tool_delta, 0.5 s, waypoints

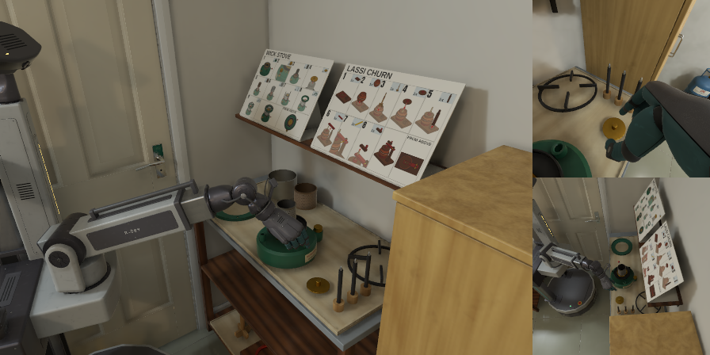R 79 680 975, 32 88 34, 72 1 -70, 26, tips 15 17 122, 15 79 123, 6 36 86, -8 32 78, -18 32 70. Base. Camera 845, -1 43 90, 100 3 0

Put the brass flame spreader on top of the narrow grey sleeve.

R448559569493499510494t500505500i500494500m500500500r500500500l500500500 B500500500
